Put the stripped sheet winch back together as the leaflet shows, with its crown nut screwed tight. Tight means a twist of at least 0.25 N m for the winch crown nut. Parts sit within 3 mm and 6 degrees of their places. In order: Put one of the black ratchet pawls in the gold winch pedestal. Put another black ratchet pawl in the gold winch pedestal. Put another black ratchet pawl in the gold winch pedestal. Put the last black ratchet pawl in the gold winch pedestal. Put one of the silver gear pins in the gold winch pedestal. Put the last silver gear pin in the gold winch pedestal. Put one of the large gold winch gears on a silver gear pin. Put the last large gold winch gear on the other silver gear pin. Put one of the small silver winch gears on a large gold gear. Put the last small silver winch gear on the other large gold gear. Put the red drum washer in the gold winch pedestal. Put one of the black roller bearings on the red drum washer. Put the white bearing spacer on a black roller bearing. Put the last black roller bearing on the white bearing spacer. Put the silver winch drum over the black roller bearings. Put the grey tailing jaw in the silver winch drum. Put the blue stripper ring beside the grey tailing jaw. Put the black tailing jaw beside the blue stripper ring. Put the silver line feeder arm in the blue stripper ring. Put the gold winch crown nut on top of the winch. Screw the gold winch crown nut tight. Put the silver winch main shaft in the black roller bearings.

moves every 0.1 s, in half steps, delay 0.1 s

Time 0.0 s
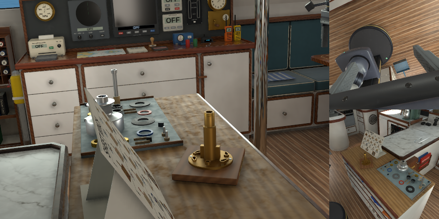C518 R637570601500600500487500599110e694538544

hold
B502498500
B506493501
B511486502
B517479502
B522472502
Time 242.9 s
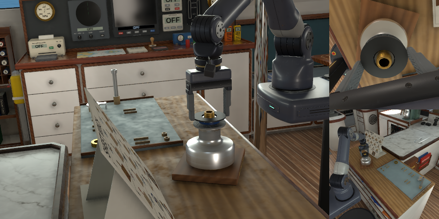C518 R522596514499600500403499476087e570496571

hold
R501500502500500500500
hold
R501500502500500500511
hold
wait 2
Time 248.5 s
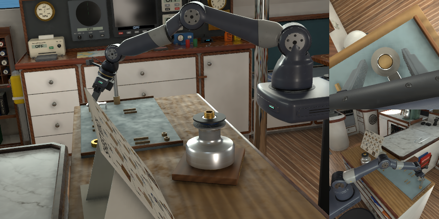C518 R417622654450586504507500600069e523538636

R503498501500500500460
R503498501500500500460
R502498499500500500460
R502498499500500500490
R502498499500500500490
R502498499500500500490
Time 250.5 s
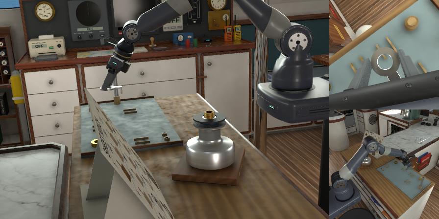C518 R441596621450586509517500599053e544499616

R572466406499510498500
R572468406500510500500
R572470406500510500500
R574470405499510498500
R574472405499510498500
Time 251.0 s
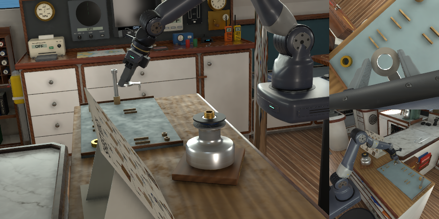C518 R461588595451586513526500597053e559488604

R572474406500510500500
R572476406500510500500
R573478403499510498500
R573480403499512498500
R573482403500512500500
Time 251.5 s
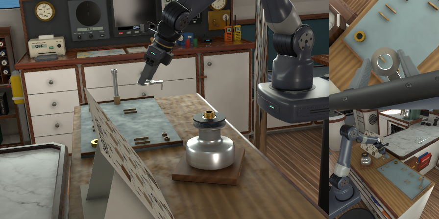C518 R481581568453587518536500593053e570484594

R574484402500510500500
R572484406499508498500
R574488405499510498500
R573492403499510498500
R574496402500510500500
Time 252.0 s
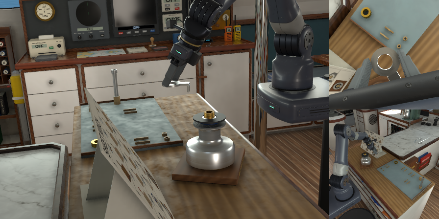C518 R503578538456587523546500589053e577486582

R574502405500508500500
R571512409499506498500
R564524417499504498500
R543538445
R520546473
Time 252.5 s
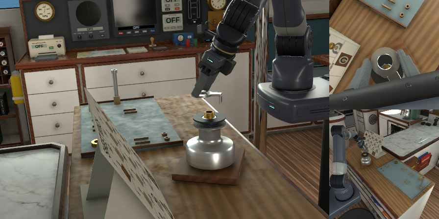C518 R521583515457587525550499586053e581493567

R507530492
hold
R501498502
hold
R501498502500502500500
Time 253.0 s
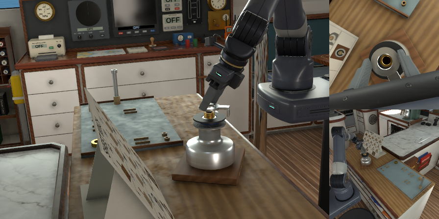C518 R521587514457587525550500587053e581495565

hold
R502502504
R501510506
R499514507
R500514504
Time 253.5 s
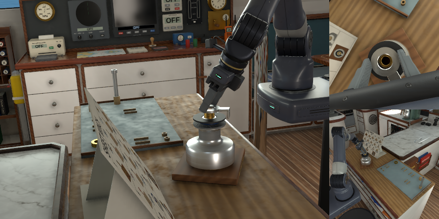C518 R521590514458587525551500586053e580495564

R501512502
R501512502
R501512502
R502510504
R502506504
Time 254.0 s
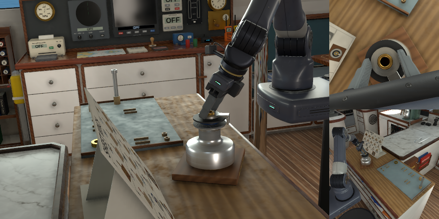C518 R521593514458587525551500586053e580497563

hold
hold
R501502502499500498513
hold
hold
hold
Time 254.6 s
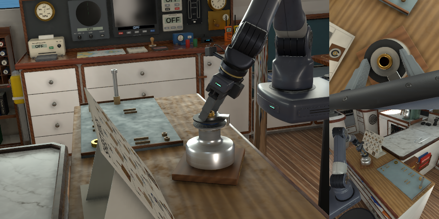C518 R521594514458587525551500586066e579497563

hold
hold
R482476512500498500500
R459456525499494498500
R429466541497486495500
R407488551496474493497
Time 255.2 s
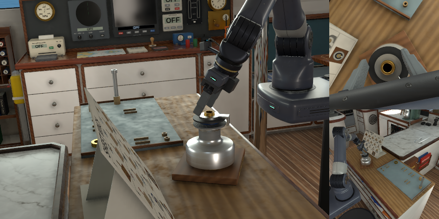C518 R512588519458588522546500589066e577494568

R395502557495466491500
R395506557494464489500
R395512557496462489500
R396516556498460488500
R399520557498460488500
